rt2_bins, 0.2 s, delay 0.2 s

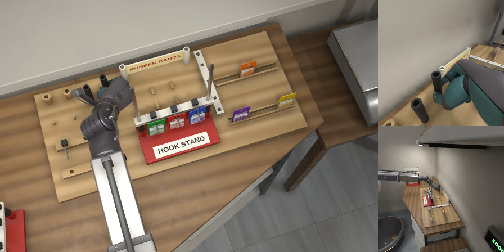R 879 -114 83, 60 21 -77, 34 -94 0, 0, tips 15 33 122, 16 62 122, 7 33 77, -8 29 70, -17 31 62. Camera 230 -79 1324, 33 -15 -93, -39 -92 1

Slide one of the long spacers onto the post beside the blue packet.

0 128 123 164 124 128 127 253 128 131 127 129 124 127 128 127 126 128 128 126 129 128 125
